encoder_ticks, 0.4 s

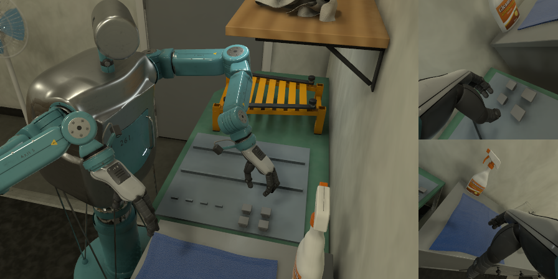R joints 141 85 -100 139 81 -92 63, 401 -340 263, 0 0 -100, 98 -21 0, 96, tips 15 -12 123, 21 106 124, 4 106 125. L joints 108 19 -106 97 58 -66 82, 573 31 105, -1 0 -100, -99 12 1, 38, tips 15 -20 124, 24 -73 125, 6 -74 125. Torso joints 237. Base. Camera 792 -781 852, -35 75 -57, 91 42 -1
3656,3021,910,3627,2973,1006,2767,96,15,-12,123,21,106,124,4,106,125,3282,2269,844,3155,2710,1294,2977,38,15,-20,124,24,-73,125,6,-74,125,237,0,0,2048

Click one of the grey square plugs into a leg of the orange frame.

3656,3021,909,3628,2973,1007,2767,96,15,-12,123,21,106,124,4,106,125,3224,2074,850,2899,2710,1224,3068,38,15,-20,124,24,-73,125,6,-74,125,237,0,0,2048
